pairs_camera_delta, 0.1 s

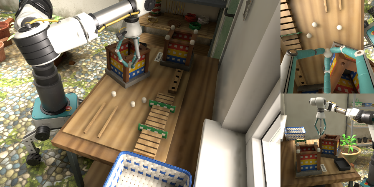R -42 -125 936, -3 75 67, -52 -58 63, 14, tips 0 -13 197, 13 8 199, -12 7 198. Base. Camera 1481, 5 -75 -67

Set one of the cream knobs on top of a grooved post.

position x=-18 y=-55 z=+4 rotation rx=+0.0 ry=-0.3 rz=+0.3 grip=+3 thumb thumb_x=+0 thumb_y=+20 thumb_z=-8 index index_x=-30 index_y=-18 index_z=-15 middle middle_x=+29 middle_y=-14 middle_z=-14 | base forward=+0 left=+0 turn_left=+0.0
